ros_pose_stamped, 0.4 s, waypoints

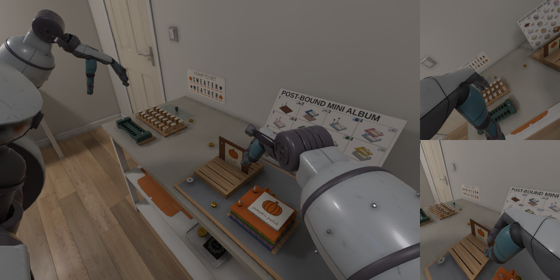R 682 -59 951, -14 51 -85, 89 44 12, 1, tips 21 42 152, 24 73 154, 9 54 92. L 490 527 1084, 0 0 -100, -100 0 0, 119, tips 21 14 152, 30 -130 154, 6 -130 154. Base. Camera 279 -374 1353, 53 65 -55, 76 -65 -3
right_pose: {position: {x: 0.6820, y: -0.0590, z: 0.9513}, orientation: {x: -0.493, y: -0.825, z: -0.192, w: 0.200}}
right_gripper: {position: 0.0013}
right_thumb: {thumb_x: 0.0215, thumb_y: 0.0419, thumb_z: 0.1523}
right_index: {index_x: 0.0242, index_y: 0.0729, index_z: 0.1536}
right_middle: {middle_x: 0.0088, middle_y: 0.0544, middle_z: 0.0925}
left_pose: {position: {x: 0.4901, y: 0.5267, z: 1.0835}, orientation: {x: -0.707, y: 0.707, z: 0.000, w: 0.000}}
left_gripper: {position: 0.1190}
left_thumb: {thumb_x: 0.0214, thumb_y: 0.0135, thumb_z: 0.1519}
left_index: {index_x: 0.0299, index_y: -0.1296, index_z: 0.1536}
left_middle: {middle_x: 0.0058, middle_y: -0.1301, middle_z: 0.1545}
base: {forward: 0.0000, left: 0.0000, turn_left: 0.000}

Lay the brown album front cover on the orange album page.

right_pose: {position: {x: 0.7000, y: -0.0480, z: 0.9501}, orientation: {x: -0.574, y: -0.749, z: -0.229, w: 0.240}}
right_gripper: {position: 0.0000}
right_thumb: {thumb_x: 0.0216, thumb_y: 0.0432, thumb_z: 0.1531}
right_index: {index_x: 0.0244, index_y: 0.0734, index_z: 0.1546}
right_middle: {middle_x: 0.0083, middle_y: 0.0543, middle_z: 0.0931}
left_pose: {position: {x: 0.4903, y: 0.5266, z: 1.0833}, orientation: {x: -0.707, y: 0.707, z: 0.000, w: 0.000}}
base: {forward: 0.0000, left: 0.0004, turn_left: 0.000}
